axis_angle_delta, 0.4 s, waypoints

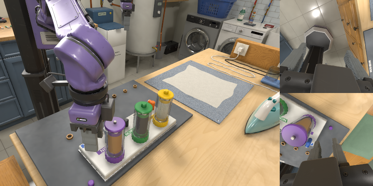R 230 -826 181, 1 1 -100, -30 -95 -1, 29. L 416 -75 247, 0 0 -100, 0 -100 0, 94. Base. Camera 244 -1114 509, 23 79 -56, 97 -22 8

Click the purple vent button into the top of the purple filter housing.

right position: -1.6 -1.3 -10.7; rotation: -0.02 0.00 1.00 34.1
left position: 0.1 0.0 0.0
